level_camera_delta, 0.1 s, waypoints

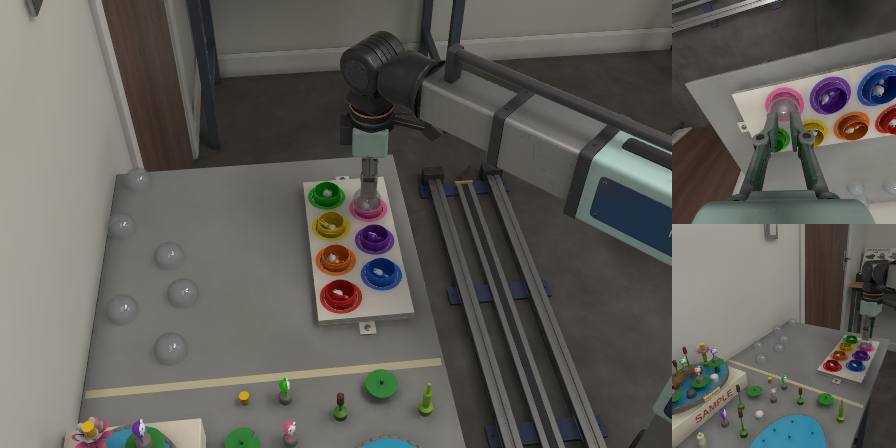R 51 791 859, 0 100 0, -7 0 -100, 15. Base. Camera 861, 0 72 70, 100 0 0

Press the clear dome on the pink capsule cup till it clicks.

R500513500500501500485 B500499501
